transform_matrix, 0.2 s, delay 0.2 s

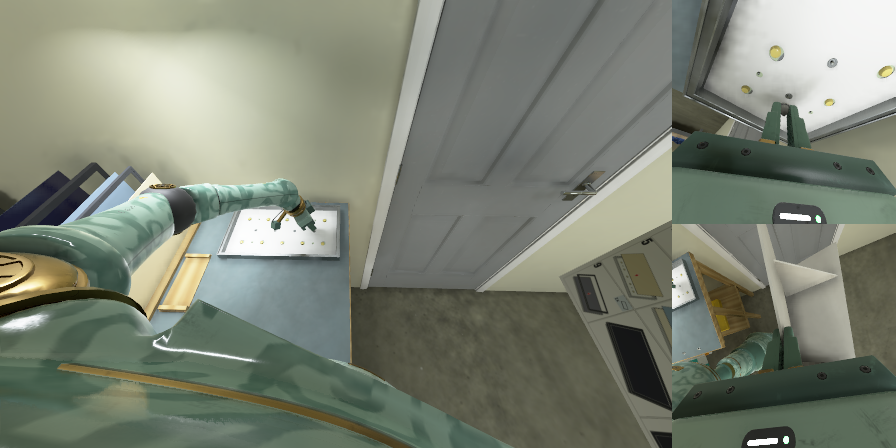R 324 -463 457, 39 19 -90, 26 -96 -9, 3. L 526 301 38, 26 -23 -94, 65 76 0, 11. Base. Head 22 51. Camera 88 28 680, 58 24 -78, 37 -93 0
right matrix: 0.885 0.255 0.389 0.324 0.195 -0.963 0.188 -0.463 0.423 -0.091 -0.902 0.457; gripper: 0.003
left matrix: -0.718 0.645 0.261 0.526 0.605 0.764 -0.225 0.301 -0.345 -0.004 -0.939 0.038; gripper: 0.011
base: 0.000 0.000 0.000
head: 0.384 0.892

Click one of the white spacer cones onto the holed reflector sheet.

right matrix: 0.885 0.255 0.390 0.323 0.196 -0.963 0.187 -0.463 0.423 -0.089 -0.902 0.458; gripper: 0.000
left matrix: -0.724 0.635 0.268 0.528 0.598 0.772 -0.215 0.301 -0.343 0.005 -0.939 0.027; gripper: 0.000
